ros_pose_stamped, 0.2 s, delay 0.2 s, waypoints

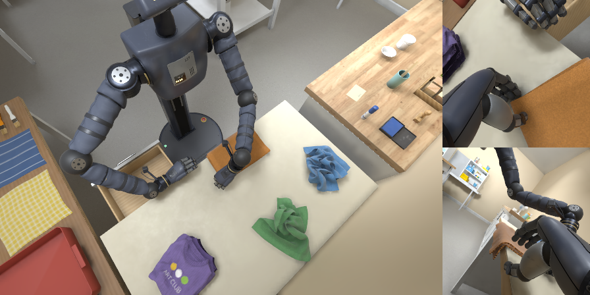R 361 -191 837, 0 71 -71, 0 71 71, 40, tips 15 19 124, 21 74 126, 4 74 125, -12 75 121, -27 77 110. L 517 -98 822, 1 16 -99, 9 98 16, 33, tips 15 -23 124, 21 -71 126, 4 -71 125, -13 -71 121, -28 -73 109. Base. Camera 702 -290 1839, -29 26 -92, 63 77 2
right_pose: {position: {x: 0.3605, y: -0.1912, z: 0.8370}, orientation: {x: -0.001, y: -0.924, z: -0.382, w: 0.001}}
right_gripper: {position: 0.0402}
right_thumb: {thumb_x: 0.0151, thumb_y: 0.0191, thumb_z: 0.1241}
right_index: {index_x: 0.0212, index_y: 0.0744, index_z: 0.1255}
right_middle: {middle_x: 0.0041, middle_y: 0.0742, middle_z: 0.1251}
right_ring: {ring_x: -0.0123, ring_y: 0.0747, ring_z: 0.1215}
right_little: {little_x: -0.0272, little_y: 0.0767, little_z: 0.1096}
left_pose: {position: {x: 0.5174, y: -0.0981, z: 0.8222}, orientation: {x: 0.044, y: 0.996, z: 0.079, w: 0.003}}
left_gripper: {position: 0.0327}
left_thumb: {thumb_x: 0.0149, thumb_y: -0.0229, thumb_z: 0.1245}
left_index: {index_x: 0.0207, index_y: -0.0707, index_z: 0.1256}
left_middle: {middle_x: 0.0038, middle_y: -0.0706, middle_z: 0.1251}
left_ring: {ring_x: -0.0126, ring_y: -0.0706, ring_z: 0.1214}
left_little: {little_x: -0.0278, little_y: -0.0730, little_z: 0.1094}
base: {forward: 0.0000, left: 0.0000, turn_left: 0.000}

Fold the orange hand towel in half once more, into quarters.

right_pose: {position: {x: 0.3597, y: -0.1913, z: 0.8374}, orientation: {x: -0.009, y: -0.924, z: -0.382, w: -0.002}}
right_thumb: {thumb_x: 0.0152, thumb_y: 0.0190, thumb_z: 0.1241}
right_index: {index_x: 0.0211, index_y: 0.0745, index_z: 0.1255}
right_middle: {middle_x: 0.0042, middle_y: 0.0743, middle_z: 0.1251}
right_ring: {ring_x: -0.0123, ring_y: 0.0747, ring_z: 0.1214}
right_little: {little_x: -0.0272, little_y: 0.0769, little_z: 0.1095}
left_pose: {position: {x: 0.5174, y: -0.0981, z: 0.8182}, orientation: {x: 0.044, y: 0.996, z: 0.079, w: 0.003}}
left_gripper: {position: 0.0331}
left_thumb: {thumb_x: 0.0150, thumb_y: -0.0233, thumb_z: 0.1237}
left_middle: {middle_x: 0.0046, middle_y: -0.0702, middle_z: 0.1256}
left_ring: {ring_x: -0.0125, ring_y: -0.0712, ring_z: 0.1213}
left_little: {little_x: -0.0278, little_y: -0.0731, little_z: 0.1094}
base: {forward: 0.0002, left: 0.0000, turn_left: 0.000}
